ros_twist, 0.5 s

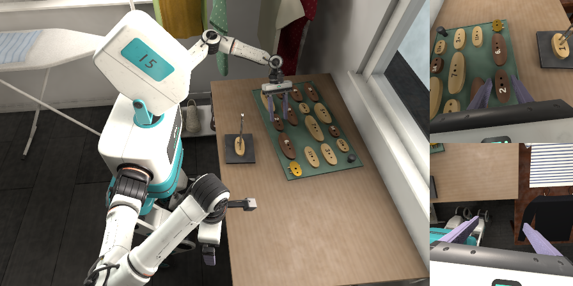R 320 -339 1093, 0 0 -100, 0 -100 0, 128. L 550 327 851, 18 -55 -82, -95 -30 0, 55. Base. Camera 366 -593 1866, -8 59 -80, 99 11 -2

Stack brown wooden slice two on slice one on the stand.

right_twist: {linear: {x: 0.000, y: 0.000, z: 0.000}, angular: {x: 0.00, y: 0.00, z: 0.00}}
right_gripper: {position: 0.128}
left_twist: {linear: {x: 0.001, y: 0.001, z: -0.025}, angular: {x: 0.00, y: 0.00, z: 0.00}}
left_gripper: {position: 0.055}
cmd_vel: {linear: {x: 0.000, y: 0.000}, angular: {z: 0.000}}
